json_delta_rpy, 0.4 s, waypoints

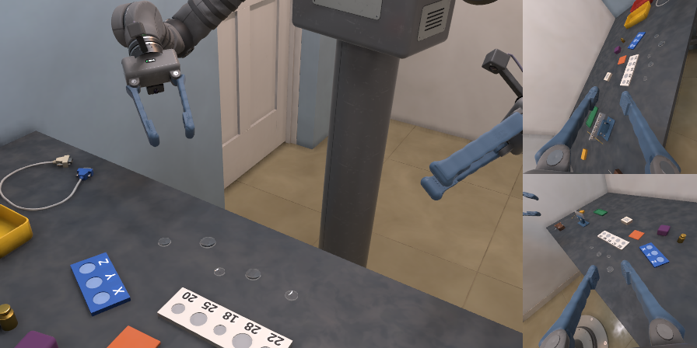R 549 -10 971, 31 81 -51, 92 -40 -7, 46. L 429 427 1031, 86 -32 -40, -50 -36 -79, 44. Camera 970 661 1389, -58 -61 -55, -73 69 0

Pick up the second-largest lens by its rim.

{"right": {"position": {"x": 10.5, "y": 133.1, "z": -48.5}, "rotation": {"roll": -2.7, "pitch": -1.6, "yaw": 3.4}}, "left": {"position": {"x": 6.5, "y": -7.7, "z": -2.0}, "rotation": {"roll": 23.1, "pitch": -7.1, "yaw": -16.4}}}
